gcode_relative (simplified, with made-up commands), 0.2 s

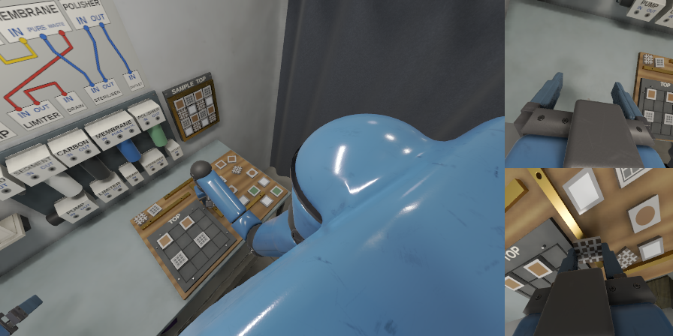R 503 -238 68, 0 0 -100, -34 -94 0, 47. L 491 330 267, 60 0 -80, 0 -100 0, 94. Base. Camera 83 -57 820, 43 -46 -78, -73 -68 0

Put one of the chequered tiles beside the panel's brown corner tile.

T1 G91 G1 X-6.6 Y39.4 Z0.0 A-0.2 B0.0 C3.6 S37.0
